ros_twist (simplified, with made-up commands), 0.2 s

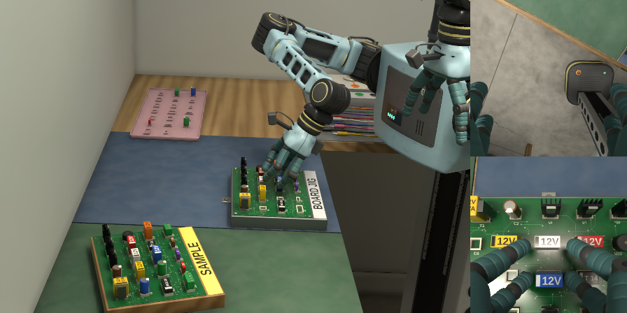R 451 -34 71, 44 -22 -87, -43 -90 1, 33, tips 19 -24 131, 19 25 131, -19 24 131, -19 -24 131. L 403 403 354, 0 0 -100, 0 -100 0, 112, tips 19 66 131, 19 -66 131, -19 -66 131, -19 66 131. Base. Camera 1200 1217 755, -42 -81 -40, -90 44 5

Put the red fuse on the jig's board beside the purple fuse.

right_twist: {linear: {x: 0.016, y: -0.099, z: 0.078}, angular: {x: -0.01, y: 0.01, z: -0.26}}
right_gripper: {position: 0.032}
right_thumb: {thumb_x: 0.000, thumb_y: 0.000, thumb_z: 0.000}
right_index: {index_x: 0.000, index_y: 0.000, index_z: 0.000}
right_middle: {middle_x: 0.000, middle_y: 0.000, middle_z: 0.000}
right_ring: {ring_x: 0.000, ring_y: 0.000, ring_z: 0.000}
left_twist: {linear: {x: 0.000, y: 0.000, z: 0.000}, angular: {x: 0.00, y: 0.00, z: 0.00}}
left_gripper: {position: 0.112}
left_thumb: {thumb_x: 0.000, thumb_y: 0.000, thumb_z: 0.000}
left_index: {index_x: 0.000, index_y: 0.000, index_z: 0.000}
left_middle: {middle_x: 0.000, middle_y: 0.000, middle_z: 0.000}
left_ring: {ring_x: 0.000, ring_y: 0.000, ring_z: 0.000}
cmd_vel: {linear: {x: 0.000, y: 0.000}, angular: {z: 0.00}}
